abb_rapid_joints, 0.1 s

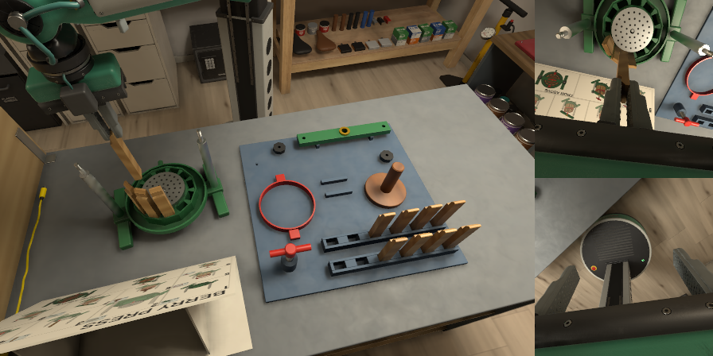R joints 93 42 -80 132 -80 97 -89, 402 -137 330, 0 0 -100, 0 -100 0, 110. L joints 103 19 -101 78 103 -86 91, 669 67 316, -1 0 -100, -57 82 1, 8. Torso joints 760. Base. Camera 922 426 684, -53 -18 -83, -30 95 -2
T_ROB_R: MoveAbsJ [93.1,41.8,-80.3,131.6,-80.5,97.3,-89.4], vmax, fine, tool0;
T_ROB_R: g_MoveTo 110.0;
T_ROB_L: MoveAbsJ [102.6,19.4,-101.3,77.6,103.4,-86.2,91.4], vmax, fine, tool0;
T_ROB_L: g_MoveTo 7.8;
Set_torso [760.1];
Set_base [0.0,0.0,0.0];

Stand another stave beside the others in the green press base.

T_ROB_R: MoveAbsJ [93.1,41.8,-80.3,131.6,-80.5,97.3,-89.3], vmax, fine, tool0;
T_ROB_L: MoveAbsJ [101.9,14.6,-100.6,74.3,103.3,-85.8,96.1], vmax, fine, tool0;
T_ROB_L: g_MoveTo 0.0;
Set_base [0.1,-0.1,0.0];
